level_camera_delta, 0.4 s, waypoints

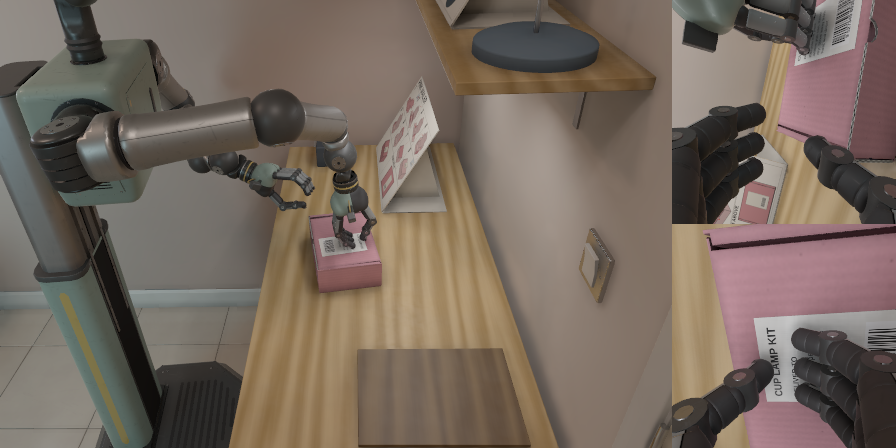R 20 811 1115, 14 99 0, -98 14 -13, 14, tips 0 -17 145, 23 14 146, 0 15 146, -23 14 146. L -115 761 1235, 90 36 -25, -40 91 -15, 28, tips 0 24 145, 23 -22 147, 0 -22 147, -23 -22 147. Base. Camera 903, -2 57 82, 100 4 0

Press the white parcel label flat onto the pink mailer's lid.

R495488500500500500501t500500500i500500500m500500500r500501501 L511481573500500500501t500501500i500500500m500500500r500500500 B500500500
